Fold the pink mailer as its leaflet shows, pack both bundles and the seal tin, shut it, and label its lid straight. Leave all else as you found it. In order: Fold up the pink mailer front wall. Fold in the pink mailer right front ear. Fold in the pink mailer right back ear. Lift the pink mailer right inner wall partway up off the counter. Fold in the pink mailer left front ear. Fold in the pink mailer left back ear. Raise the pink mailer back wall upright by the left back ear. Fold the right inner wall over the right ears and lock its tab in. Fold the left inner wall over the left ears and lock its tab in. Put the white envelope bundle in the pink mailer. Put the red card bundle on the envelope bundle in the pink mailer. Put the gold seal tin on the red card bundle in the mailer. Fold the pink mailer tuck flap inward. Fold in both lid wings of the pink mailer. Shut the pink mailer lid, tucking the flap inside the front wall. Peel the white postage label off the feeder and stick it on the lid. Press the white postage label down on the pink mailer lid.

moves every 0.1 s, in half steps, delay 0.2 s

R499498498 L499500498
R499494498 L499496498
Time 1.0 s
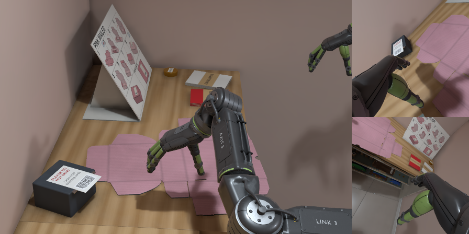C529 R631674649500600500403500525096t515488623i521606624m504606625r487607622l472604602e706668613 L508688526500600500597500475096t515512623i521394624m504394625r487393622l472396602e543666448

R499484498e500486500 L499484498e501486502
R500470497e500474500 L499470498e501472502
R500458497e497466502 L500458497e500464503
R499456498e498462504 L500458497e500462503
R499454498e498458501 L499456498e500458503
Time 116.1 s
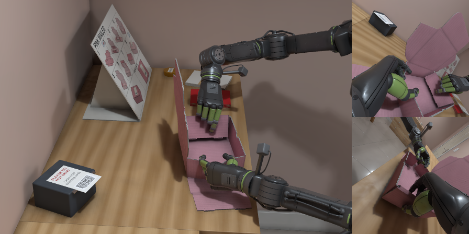C529 R534708611488597480506481402020t515518625i516562625m506545570r490541561l479540555e594670689 L534702560489518598599497512028t515483624i515424625m506457574r490459566l478461559e629688477

Rt501516497m500500497r500500497
Ri501493498m500500497r500500497l501501498
R503498497t501518496i501495498m500500497r500500497l501501498 Li499499500
R503504491496500499500t501520496l500501498
R504510486i501495498m500500497r500501497l500500498
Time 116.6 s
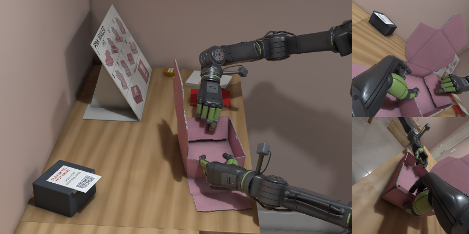C529 R534708611487597479505480402015t515521625i516557623m506546570r490540560l479540555e595671689 L534702560489518598599497512028t515483624i515423625m506457574r490459566l478461559e629688477

R502512493m500500497l500500498
R502516501m500500497l500501498
R503520503500500500500r499501499
R503526503502500499500l500501499
R502528501504500499500t501518496m500499499r500501499 Li499501500
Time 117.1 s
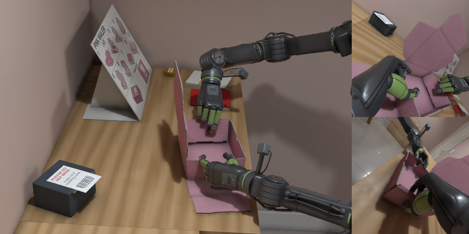C529 R534709609487597478506478403015t515523625i517556623m506549568r490541557l478541552e594672689 L535702560489518598599497512029t516483624i515422625m506457574r490459566l478461559e629688477

R502530501504500499500r500501499
R502532501503500497500
R502532501503500497500 Lt499500500
R502534501503498497500r500501500
R502534501501498498500
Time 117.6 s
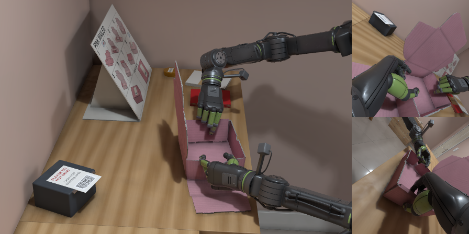C529 R534710609486597483505483402013t515523625i517553622m506550566r490542556l478542551e594671688 L535702560489518598599497512029t516483624i515422626m506457574r490459566l478461559e629688477

R503534503501500498500m500498500 Li499502499
R503534503503500497500
R503534503501500496500
R503532503m500497500 Li500502500
hold
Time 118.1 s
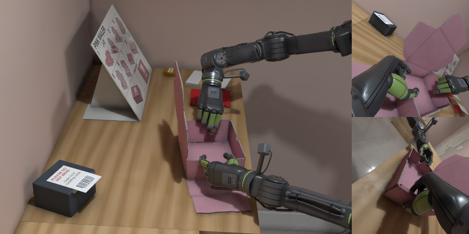C529 R534711609485598487506488401012t515524624i517552621m506549565r490543556l478542551e593671687 L535702560489517598599497512029t515483624i515423625m506457574r490459566l478461559e629688477

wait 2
R501514502t502516497i500502501m500498500
R500498500t501509498i499508502m500496504r500498504l501499503
R498494499t501502499i498515503m500495507r500496506l501498507
R499492498498500499500t501500500i498516503m500497506r500498505l500498505 Li499500500
R504486501504500501500i498513502m500499504 Li499500501
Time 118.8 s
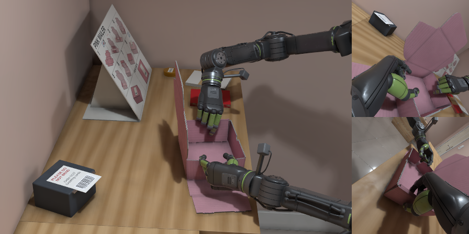C529 R534710609486598487506488401014t514523625i517555622m506548566r490543557l478542552e592670687 L534702560489517598599497512028t515484624i515424625m506457574r490459566l478461559e629688477

R508480500513500500500i499508501m500499503r500500502l500500502 Li499499501
R507492496525500501500i499505500r500500502 Lt500499500
R505508494534500502500t500503499r500500502 Li499499500
R503514495534500502500t500504499i499500500m500499501r500500502l500500501
R503518495532500501500t500506499i501496500r500500502
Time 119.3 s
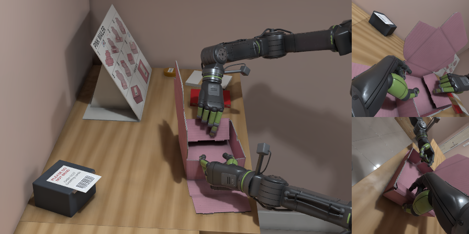C529 R534708609486599497506498400024t515521625i515574626m506544573r490540563l478540558e590667685 L534702560489518598599497512028t515483624i515424626m506457574r490459566l478461559e629687477

R503518495526500503500t501511498i502489498m500500498r500501500l501500499
R501514498520500502500t501518496i502482496m500500497r500500497l501500497 Li499500499
R502510499513500500500t501519495i502484496m500500497r500500497
R502506499506500500500t501514497i501492499m500500497r500500497l500500498 Lt499500500
Rt501506499i500500501m500500497r500500497l500500498 Li499499500
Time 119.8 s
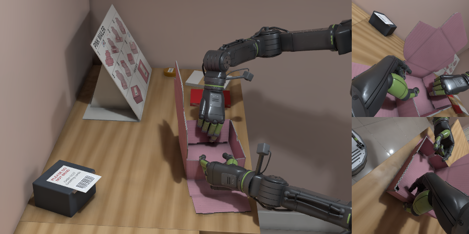C529 R535712609485596524506525403014t515526624i516567624m506544572r490541564l479540558e584663678 L534702560489518598599497512028t515483624i515424626m506457574r490459566l478461559e629687477

Rt500502500i499504501m500500497l500501498 Lt499501501
Rt500501500i499506501m500500497r500500497l500501498
Rt501500500i499505501r500501498l500501498 Lt499501500
Rt500499500i499504501m500501499r500501500l501500500
Rt501499501m500500501r500501502l500499501
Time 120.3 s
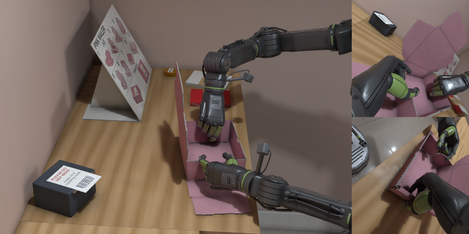C529 R535713609485595527506528404008t515530623i516564624m506543567r490540560l479541554e584663677 L534702560489517598599497512028t515483625i515423625m506457574r490459566l478461559e629687477

Ri500502500m500500503l500499502 Lt499501500
Ri500500501m500500503r500500502l500499502
Rt499501500i500499500m500500503r500499502l501500502
Ri500499500r500499502l500500502 Lt498501500i499499500
R502498499t500508498i501491498m500500502
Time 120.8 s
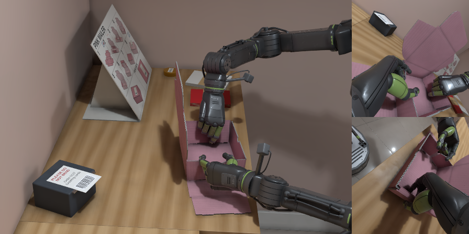C529 R535713609485595526506527404013t516528624i515570625m506544569r490541561l478540555e584663677 L534702560489517598599497512028t515483625i515423625m506457574r490459566l478461559e629687477

Rt501519494i502481494m500500499r499500499l500500499
R502498501t503528489i504472490m500500497r500500497l501501498 Lt498501499
R503498503t503528488 Li500499500
R501498504501502502500t503529487i502488495m500500497r500500497l500501498
R500498506t503529487i502490496m500500497r500500497l500500498 Lt498502500
